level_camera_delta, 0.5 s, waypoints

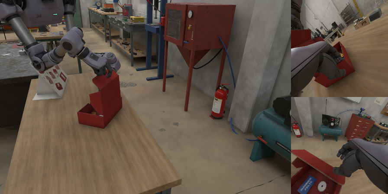R -213 369 979, 8 94 33, 99 -3 -16, 36, tips 15 21 125, 23 72 125, 5 72 125, -11 40 66, -27 38 59. L -275 586 1214, -10 93 -34, 28 36 89, 30, tips 15 -24 125, 22 -69 126, 5 -70 125, -11 -40 66, -27 -38 60. Base. Camera 1447, 1 45 89, 100 -1 0

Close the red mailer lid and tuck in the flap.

R475535507503500509499t500499499i500500500m500500500r500500499l500500500 L499507503502500500498t500500499i500501500m500504501r500500500 B500500500
